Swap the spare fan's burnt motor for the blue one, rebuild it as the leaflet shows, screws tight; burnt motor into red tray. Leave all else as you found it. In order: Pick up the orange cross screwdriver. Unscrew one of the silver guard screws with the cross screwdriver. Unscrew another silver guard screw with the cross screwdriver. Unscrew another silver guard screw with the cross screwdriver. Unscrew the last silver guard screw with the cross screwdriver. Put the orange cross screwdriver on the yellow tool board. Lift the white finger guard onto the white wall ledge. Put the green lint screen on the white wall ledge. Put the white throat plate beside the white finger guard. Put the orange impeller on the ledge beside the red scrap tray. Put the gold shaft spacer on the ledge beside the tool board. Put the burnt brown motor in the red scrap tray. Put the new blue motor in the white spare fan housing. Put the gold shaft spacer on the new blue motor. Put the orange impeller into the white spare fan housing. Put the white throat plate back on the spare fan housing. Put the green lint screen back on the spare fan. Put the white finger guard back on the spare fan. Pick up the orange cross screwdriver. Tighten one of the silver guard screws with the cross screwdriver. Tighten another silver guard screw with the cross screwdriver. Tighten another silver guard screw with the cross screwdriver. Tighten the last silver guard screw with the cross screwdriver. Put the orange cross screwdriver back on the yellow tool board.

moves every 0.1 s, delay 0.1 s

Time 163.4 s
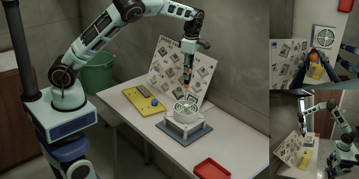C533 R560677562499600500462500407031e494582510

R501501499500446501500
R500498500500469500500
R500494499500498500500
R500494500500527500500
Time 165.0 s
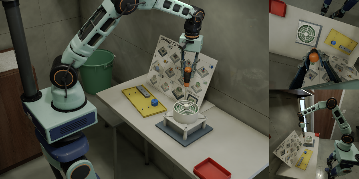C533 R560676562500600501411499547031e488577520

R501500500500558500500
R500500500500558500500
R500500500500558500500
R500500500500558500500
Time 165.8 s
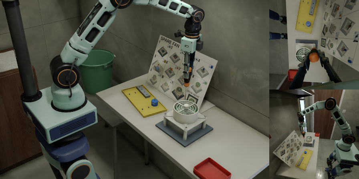C533 R561676562500600500564500577031e484576530

R499500500500558500500
R500500500500558500500
R500500500499557500500
R500500500499558500500
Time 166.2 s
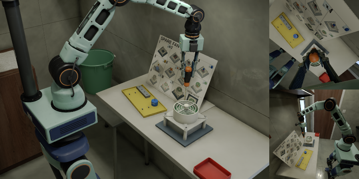C533 R560676562499600501600501499031e482576536

R500500500500559500500
R500500500500559500500
R499500500499554500500e497502509
R499499500499533500500
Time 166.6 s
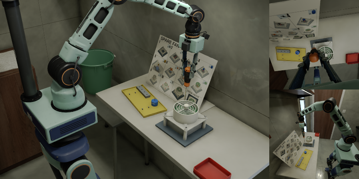C533 R560676562499600500562501422031e480578542

R500499499500511500500
hold
R500500500500500500500
hold
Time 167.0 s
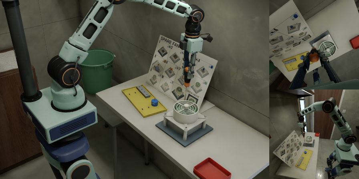C533 R560676562499600500536501407031e480578543

R500501500
R500504500
R500507500500496500500
R500505500500476500500
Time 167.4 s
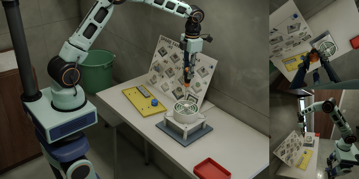C533 R560677562499600500536501407031e480578543

R500502500500453500500
R500502499500443500500
R501502499500441500500
R501502499500441500500
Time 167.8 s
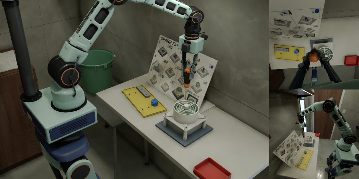C533 R560678562499600500582500443031e481577540

R501502500500441500500
R501502500500440500500
R501502500501440500500
R501502500501441500500
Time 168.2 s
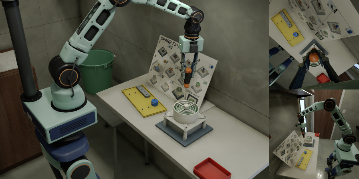C533 R560678562500600499596500528031e483577535

R500502500501441500500
R500502501500441500500
R500502501500441500500e506501484
R500502500501441500500
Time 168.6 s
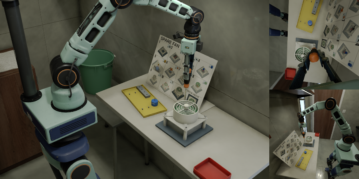C533 R560678562500600500538500593031e485576529

R500502499501441501500
R500502500501441501500
R500502501500440500500
R500502501500440500500
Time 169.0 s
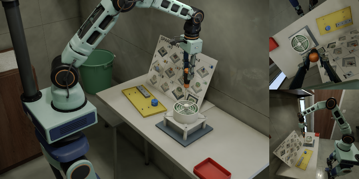C533 R560677562500600501452499588031e487577523

R500502500500440501500
R500502500501441501500
R499502499501441500500
R499502500501441500500e508506483
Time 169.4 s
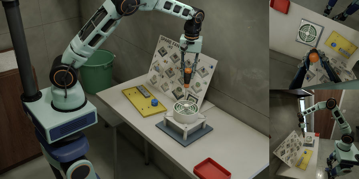C533 R560677562500600501401499516031e490578518

R500502500500441501500
R501502500500441501500
R500502499500441500500
R500502499501441500500
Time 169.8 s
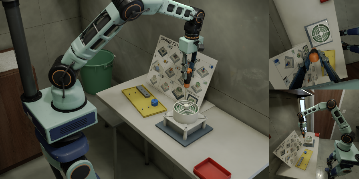C533 R560677562499600501426500433031e493581512

R500502499500441500500
R500502499500441500500
R500501499500445500500e510511485
R501498499500469501500
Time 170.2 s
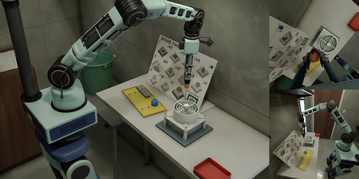C533 R560677562499600500506501400031e496584507

R501494499501498501500
R500495500500527500500
R499497500500548499500
R499499501500556500500
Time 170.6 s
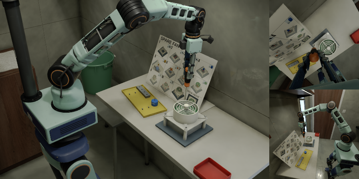C533 R560676562499600501514501401031e497585505

R500499500500558500500
R500500500500557500500
R500500501500558500500
R500499501500558500500
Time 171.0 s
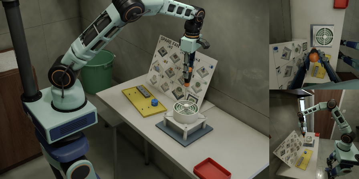C533 R560676562499600502434501425031e493580511

R500500500500559500500
R500500500500558500500
R500500500500558501500
R501499500500558501500e496497510
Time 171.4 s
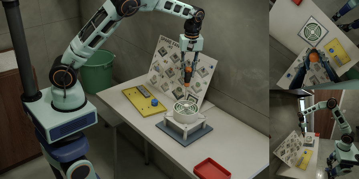C533 R560676562500600502400500504031e489578517

R501499500500558500500
R500500500500558500500
R499500501500558500500
R500500500499558500500
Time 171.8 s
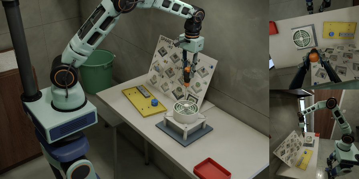C533 R560676562500600502441499580031e487576522

R500500499500558500500
R500499500500558500500
R500499500500558500500
R500500500500558500500
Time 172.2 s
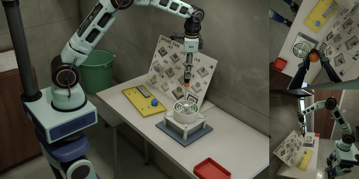C533 R560676562500600501525499597031e485576528

R500500499500557500500e497501509
R500500499500558500500
R500500500500559500500
R500500501500559500500
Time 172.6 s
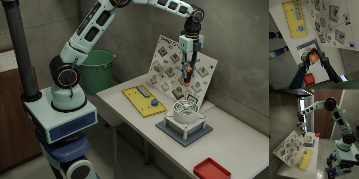C533 R561676562500600500591500542031e483576532

R500500500500558500500
R500500499500558500500
R499500500500558500500
R499500500499558500500
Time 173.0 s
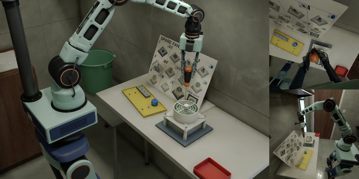C533 R560676562499600500590501456031e481577538

R500500500499553500500
R500499500500533500500
R500499500500512500500
hold
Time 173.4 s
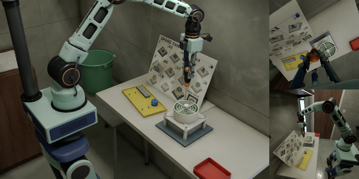C533 R560676562499600500538501407031e480578543

hold
R500504500
R500507499500496500500
R500506500500475500500e504499491
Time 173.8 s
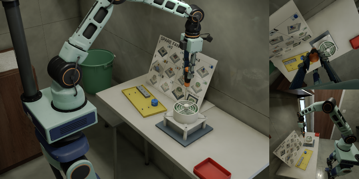C533 R560677562499600500536500407031e480578543

R500502500500453500500
R500502499500443500500
R501502499500441500500
R501502500500441500500
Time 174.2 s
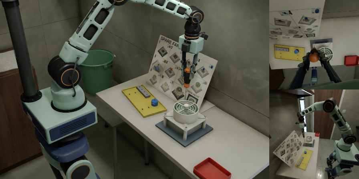C533 R560677562499600500582500443031e481577539

R501502500500441500500
R500502500500441500500
R500502500500441500500
R500502500500440500500
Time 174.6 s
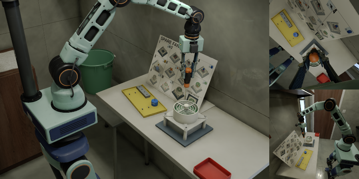C533 R560677562500600500596500528031e483577534

R501502500500440500500
R501502500500441500500
R501502500500441500500e507501484
R500502500500440500500
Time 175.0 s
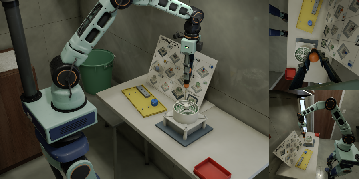C533 R560677562500600500538500592031e485576529

R500502500501440500500
R500502500500441500500
R500502501500441500500
R500502500500441501500
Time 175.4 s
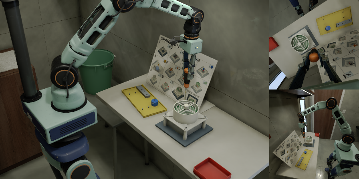C533 R560677562500600501451499587031e487577523

R500502500500440501500
R500502500500441500500
R499502500500441500500e508505483
R500502499500441500500
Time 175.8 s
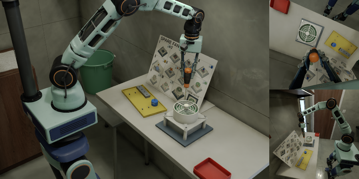C533 R560677562500600501401500517031e490578517

R500502499501441501500
R500502499500441501500
R500502500500440500500
R500502499500441500500
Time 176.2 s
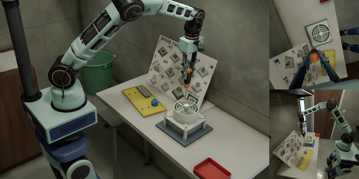C533 R560677562499600501426500433031e493581511

R500502499500441500500
R500502499500441500500
R501501499500445500500
R501498499500469500500
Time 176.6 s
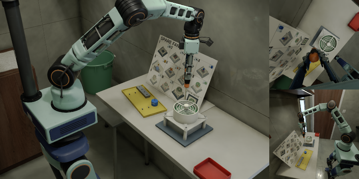C533 R560677562499600501506501400031e496584506

R500495500500498500500
R500495500500527500500e497496503
R500497500500547500500
R500499501500556500500
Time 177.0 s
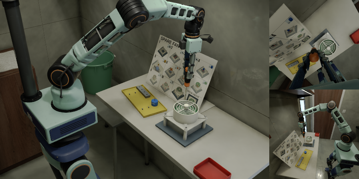C533 R560675562499600501515501401031e496584505

R500499501500558500500
R499500501500558500500
R500500500500558500500
R500500500500558500500
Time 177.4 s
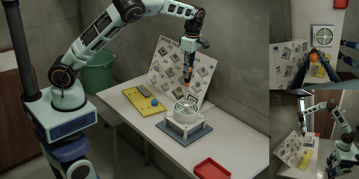C533 R560675562499600501434500425031e493581510

R500499500500558500500
R500499500500559500500
R500499500500558500500e495497510
R500500500500558500500
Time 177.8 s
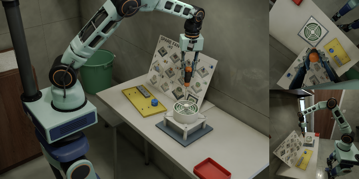C533 R560675562500600502400500504031e490578516

R500500500500557500500
R500500501500558500500
R500500500500559500500
R501500500500558500500
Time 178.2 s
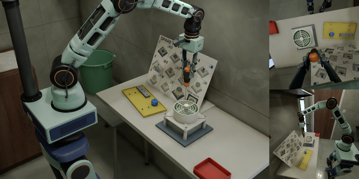C533 R560676562500600501440499580031e487576521

R500499500500558500500
R500499500500558500500
R500500499500557500500
R500500499500557500500
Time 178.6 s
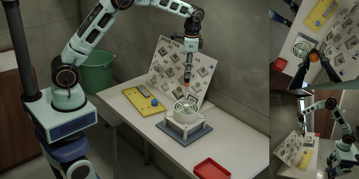C533 R560676562500600501525499597031e485576527

R500500500500559500500
R500499500500559500500e497500509
R500500500500558500500
R500500500500558500500
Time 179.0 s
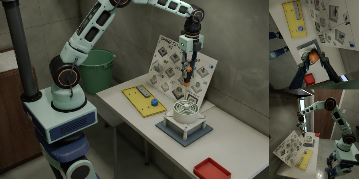C533 R560676562500600500591500542031e483576532

R500500500500557500500
R500500500500558499500
R499500500500558500500
R499500500500558500500
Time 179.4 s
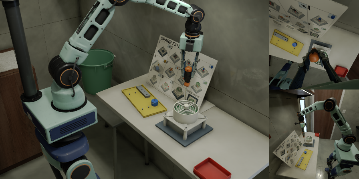C533 R561676562500600500590501456031e481576537

R500500500499554500500
R500500500499533500500
R500499500500511500500
hold
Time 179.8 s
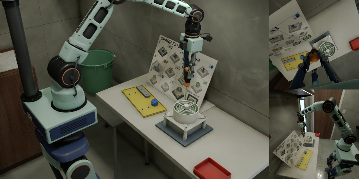C533 R560676562499600500538500407031e480578542

hold
R499504500500500500500
R499507500500496500500
R500505500500475500500
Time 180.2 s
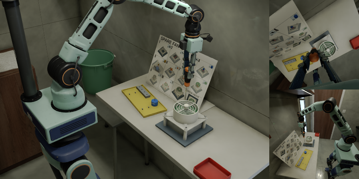C533 R560676562499600500536500407031e480578542

R501502500500453500500
R501502500500444500500
R501502500500442500500e506498484
R501502500500440500500
